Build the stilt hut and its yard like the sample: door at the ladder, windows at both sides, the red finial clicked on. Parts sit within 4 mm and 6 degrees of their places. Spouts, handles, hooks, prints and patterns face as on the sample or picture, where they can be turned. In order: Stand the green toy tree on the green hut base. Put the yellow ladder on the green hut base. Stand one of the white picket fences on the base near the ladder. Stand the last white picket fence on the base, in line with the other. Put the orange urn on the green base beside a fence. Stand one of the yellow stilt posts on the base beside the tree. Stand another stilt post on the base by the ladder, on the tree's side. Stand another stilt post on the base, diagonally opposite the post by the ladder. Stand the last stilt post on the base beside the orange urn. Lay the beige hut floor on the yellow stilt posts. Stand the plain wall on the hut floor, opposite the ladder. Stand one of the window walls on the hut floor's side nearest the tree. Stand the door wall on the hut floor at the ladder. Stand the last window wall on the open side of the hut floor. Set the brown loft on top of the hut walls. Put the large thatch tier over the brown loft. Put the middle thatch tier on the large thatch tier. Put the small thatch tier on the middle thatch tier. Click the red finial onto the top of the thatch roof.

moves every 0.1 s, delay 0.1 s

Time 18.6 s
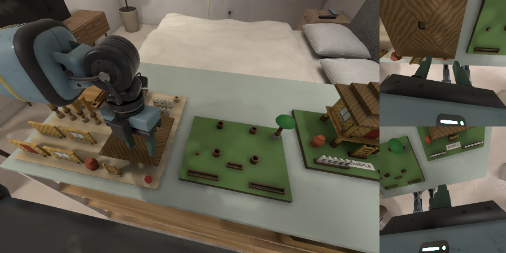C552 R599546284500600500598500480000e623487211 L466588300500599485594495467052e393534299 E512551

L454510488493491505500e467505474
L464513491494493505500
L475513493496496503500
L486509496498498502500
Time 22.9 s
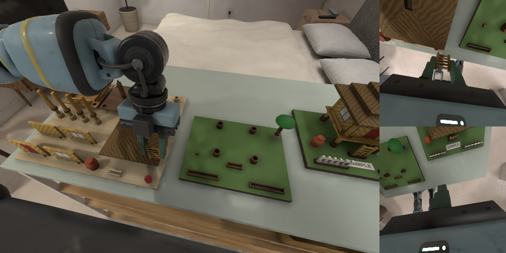C552 R599546284500600500598500480000e623488211 L484585297494596473598500480034e410532307 E511551

L551511503
L551515502
L551516502
L550517503
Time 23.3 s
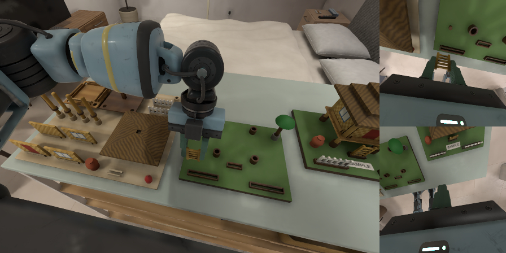C552 R599546284500600500598500480000e623488211 L506591298494596473598500480034e433535311 E512551

L548517503
L545516502e544507495
L536512502
L526509502
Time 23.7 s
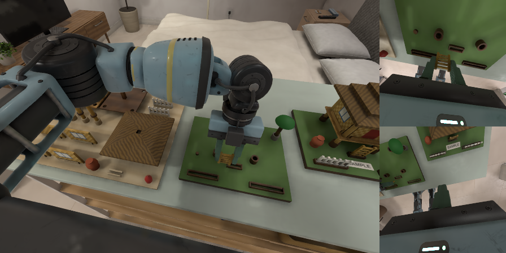C552 R599547284500600500598500480000e623488211 L526597299494596473598500480034e453539309 E511551

L516506502
L508503501
L503501501
hold
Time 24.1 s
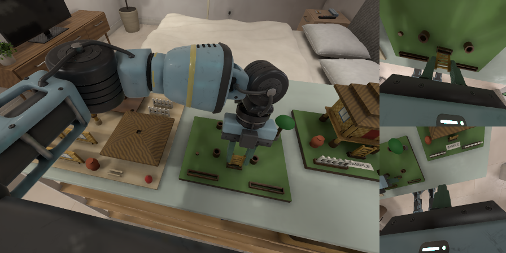C552 R599547284500600500598500480000e623488211 L531599299495596473598500480034e457540308 E512551

hold
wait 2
L500502500
L500504500
L500505500
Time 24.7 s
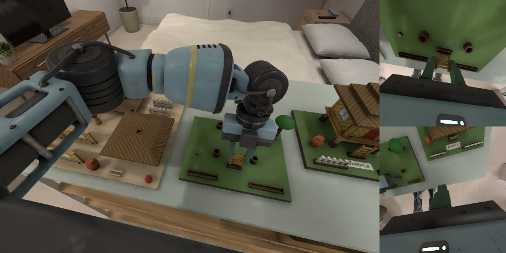C552 R599547284500600500598500480000e623488211 L531600299495596473598500480034e457540308 E512551

L500505501
L500506500
L500506500
L500506500
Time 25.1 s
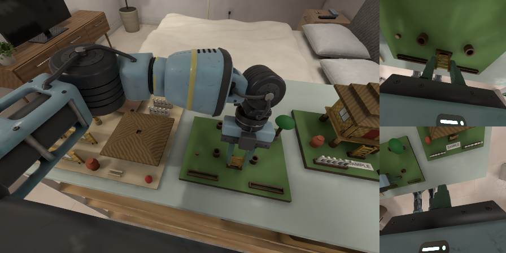C552 R599547284500600500598500480000e623488211 L531602299495596474598500480034e457542308 E512551

L500506500
L500504500
L500503500
hold
L500500500
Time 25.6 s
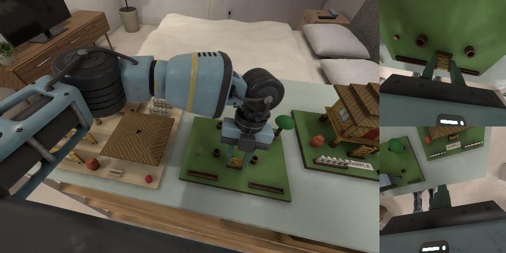C552 R599547284500600500598500480000e623488211 L531603299494596473598500480034e458543308 E512551

hold
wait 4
L500500500500500500517
hold
hold
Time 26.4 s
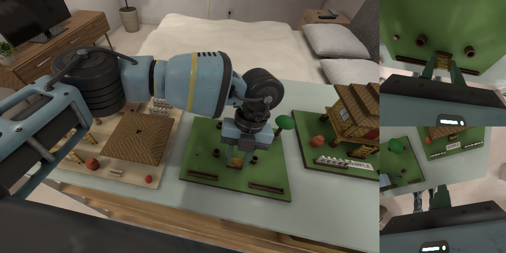C552 R599547284500600500598500480000e623488211 L531603299495596473598500480043e458543308 E511551

hold
L500500500499500500500
hold
hold
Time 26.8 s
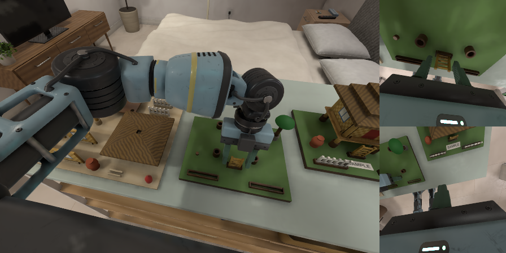C552 R599547284500600500598500480000e623488211 L531604299495596473598500480051e458543308 E511551

L501492500
L501483500
L500476500
L498473502500498500473
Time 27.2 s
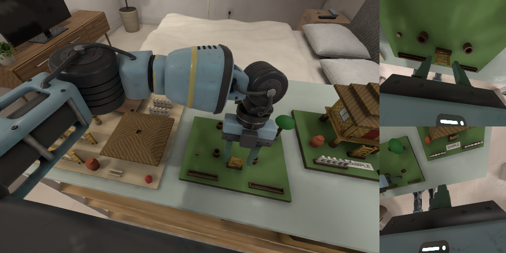C552 R599547284500600500598500480000e623488211 L531597299495596473598500480051e457540308 E511551

L493474508501494500500
L488479514501490501500
L483488519501486501500
L479497523501484501500
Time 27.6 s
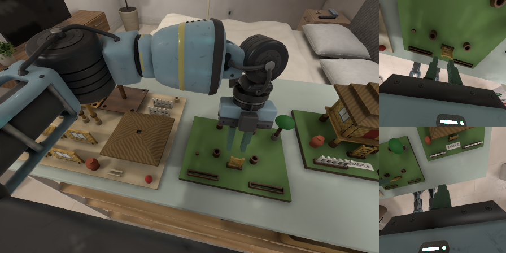C552 R599547284500600500598500480000e623488211 L527588304497596473600501491024e454535309 E512551

L478501526501483501500
L478502526501482501500
L478502525501482501500
L478501525502482501500
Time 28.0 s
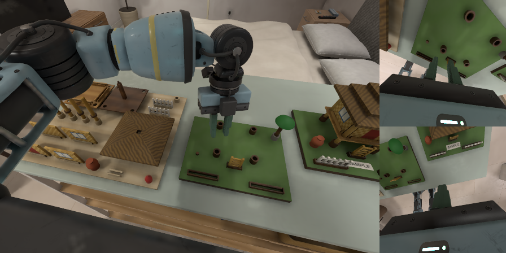C552 R599547284500600500598500480000e623488211 L517589315503597475598502518024e443535311 E511551

L478501526502482501500e477494500
L478501526501482501500e480496500
L478501526501483501500e480499499
L478502526502483501500
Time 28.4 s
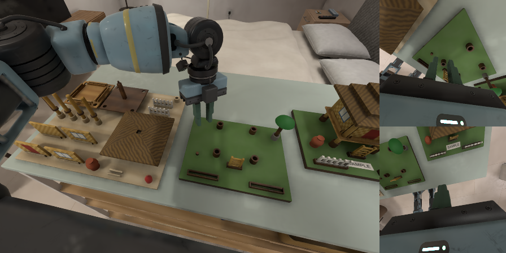C552 R599547284500600500598500480000e623488211 L508589326508597478590503544024e433533311 E512551

L478501526502482501500
L477502526501482501500
L478501526501482501500
L478502526502482501500
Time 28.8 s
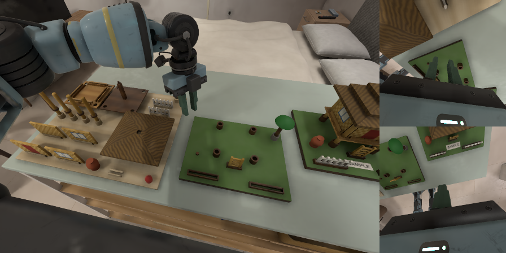C552 R599547284500600500598500480000e623488211 L497590339512598483572503569024e423534310 E511551

L477502526502483501500
L477502526502483501500
L477506526501482501500
L478511525501482501500
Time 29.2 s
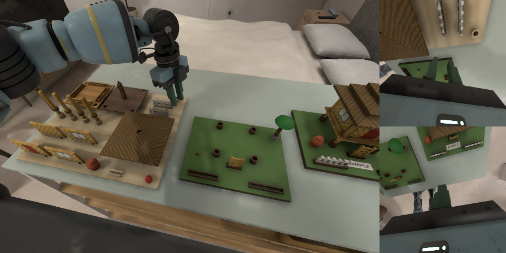C552 R599547284500600500598500480000e623488211 L486591350514598489551502586024e418534310 E512551

L477514525502482501500
L477515525502483501500
L480514522502485501500
L485512517501488501500
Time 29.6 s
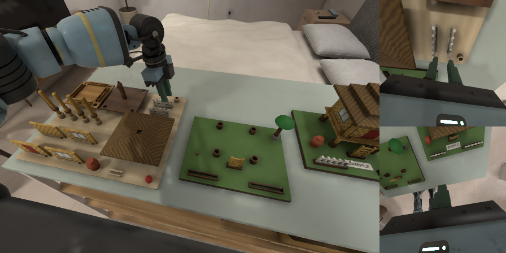C552 R599547284500600500598500480000e623488211 L478597360515599494529501596024e416537309 E511551

L490508511501493500500
L495504506501496500500
L498501503
hold
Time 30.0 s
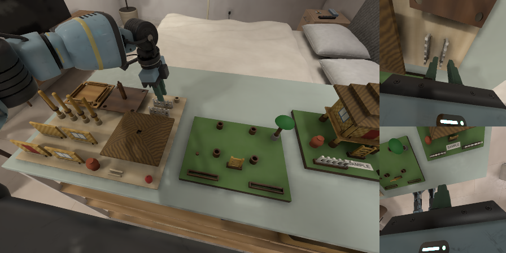C552 R599547284500600500598500480000e623488211 L474600364515599497519500598024e415539309 E511551

hold
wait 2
L500505499
L500510499499501500500
L499514499e502504501
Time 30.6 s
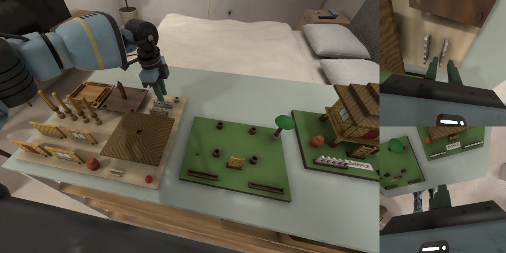C552 R599547284500600500598500480000e623488211 L474601364514599497519500598024e415539309 E512551

L500516499e501504500
L500514500
L500510500
L500506500
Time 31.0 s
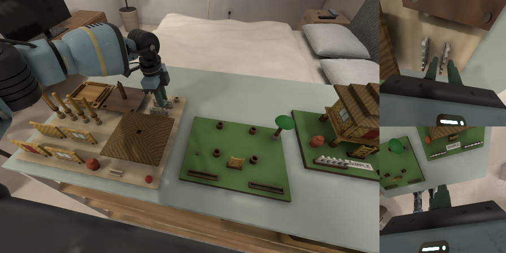C552 R599547284500600500598500480000e623488211 L474607364514599496520501598024e416541309 E511551

hold
hold
L500500500500500500476
hold
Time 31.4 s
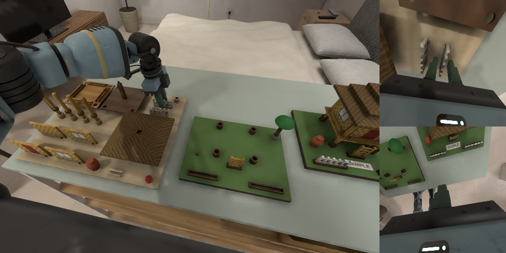C552 R599547284500600500598500480000e623488211 L474609364514599496520501598024e416542309 E511551

hold
hold
hold
hold
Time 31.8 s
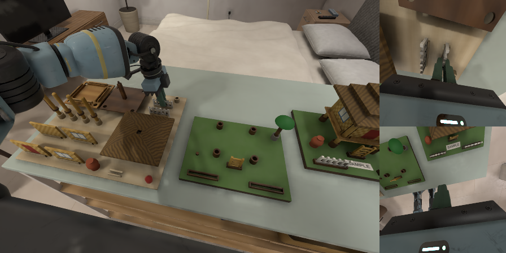C552 R599547284500600500598500480000e623488211 L474609364514599496520501598005e416542309 E511551

L500492500
L500484500
L502478498
L505476495
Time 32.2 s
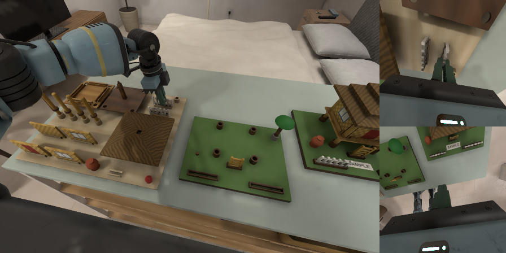C552 R599547284500600500598500480000e623488211 L474604364514599496520501598005e415539309 E511551

L511478488
L519481481
L527484472
L533485467
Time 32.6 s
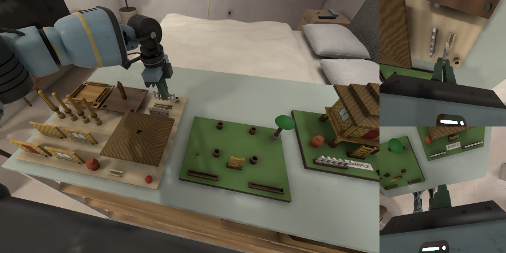C552 R599547284500600500598500480000e623488211 L479596359514599496520501598005e415536309 E512551

L534487464
L535488464e511487501
L535490464
L535492463
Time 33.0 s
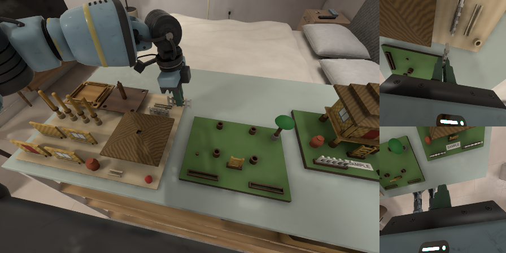C552 R599547284500600500598500480000e623488211 L493590344514599497520500598005e418531309 E511551

L535495463
L535498463
L536500462
L536501462
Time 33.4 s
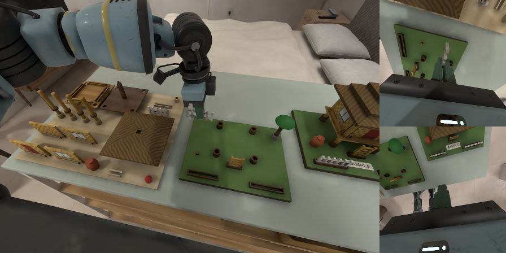C552 R599546284500600500598500480000e623488211 L509587327514599496520501598005e427528310 E512551

L535501463
L535501462e532494498
L535502463500500499500
L535503463
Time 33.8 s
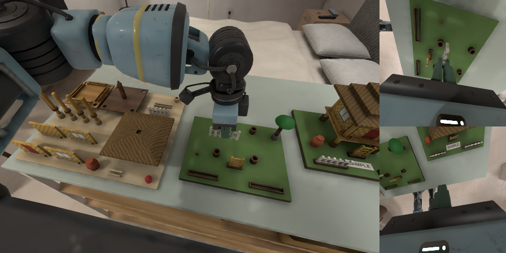C552 R599547284500600500598500480000e623488211 L525588311514599496520501598005e441526310 E511551

L535508463
L534513464
L530520468
L525524474
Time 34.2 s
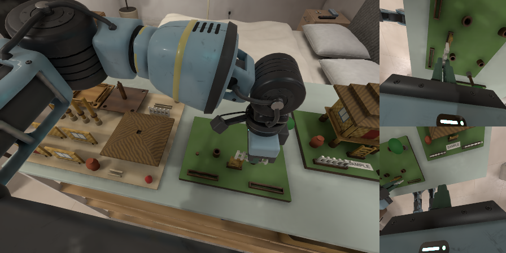C552 R599547284500600500598500480000e623488211 L542592293514599496520501598005e461529307 E512551

L519523480
L513518486
L508511492
L504506496
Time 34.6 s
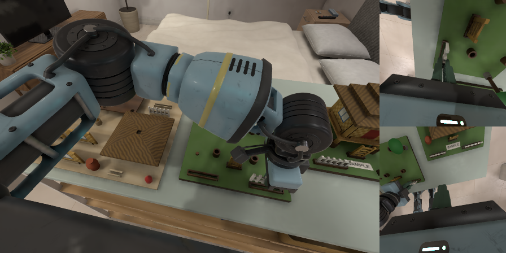C552 R599547284500600500598500480000e623488211 L549601285514599496520501598005e468533304 E511551

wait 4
L500500500
hold
hold
L500501501
L501502502
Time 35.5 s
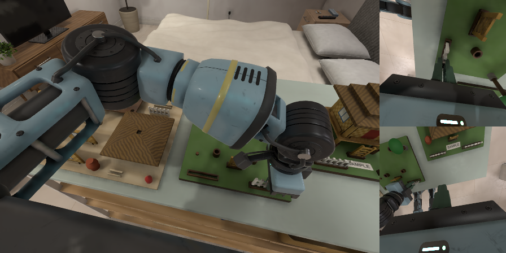C552 R599547284500600500598500480000e623488211 L550602284514599496520501598005e469533304 E511551

L501504502
L501505501
L500505500
L500504500
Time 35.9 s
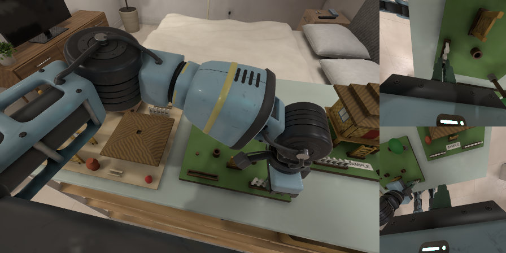C552 R599547284500600500598500480000e623488211 L550604285514599496520501598005e469534304 E511551

L500504500
L500505500
L500505500
L500504500
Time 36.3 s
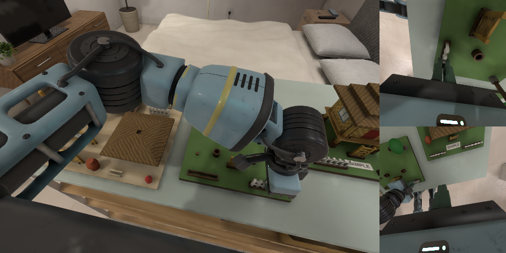C552 R599547284500600500598500480000e623488211 L550606285514599496520501598005e469536304 E512551

L500503500
hold
hold
L500500500
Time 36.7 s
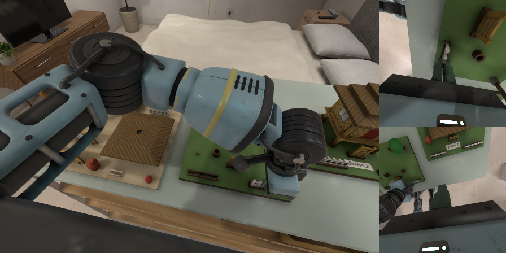C552 R599547284500600500598500480000e623488211 L550607285514599496520501598005e470536304 E511551

hold
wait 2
L500500500500500500517
hold
hold
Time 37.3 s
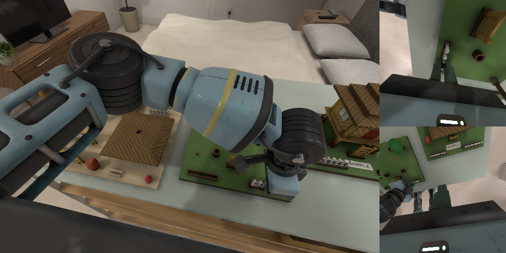C552 R599547284500600500598500480000e623488211 L550607285514599496520501598017e470536304 E512551

hold
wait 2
L500493500
L500485500
L499477501
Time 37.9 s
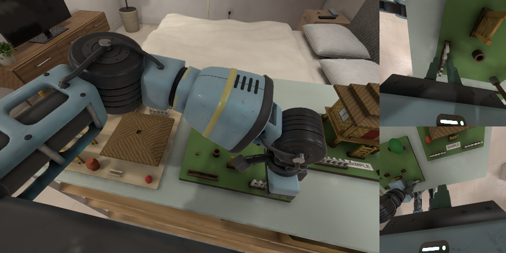C552 R599547284500600500598500480000e623488211 L550605285514599496520501598022e469534304 E511551

L496473504500499500503
L487476511
L477483519
L468491528
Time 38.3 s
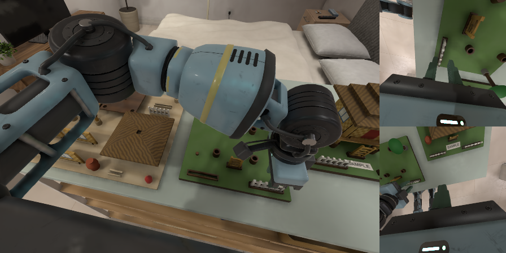C552 R599547284500600500598500480000e623488211 L546595288515599497519500598025e462529306 E511551

L463496533
L460499535
L459499535
L459499534
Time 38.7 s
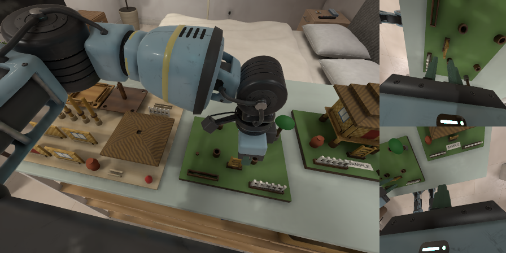C552 R599547284500600500598500480000e623488211 L532592301515599497519500598025e448529310 E512551

L460499534e460498501
L460499534
L460499535
L460500535
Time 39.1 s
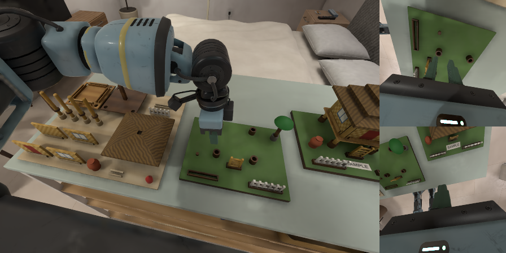C552 R599548285500600500598500480000e624488212 L514593316515599497519500598025e430530311 E512551

L461498535
L460498535
L459499535
L460500535
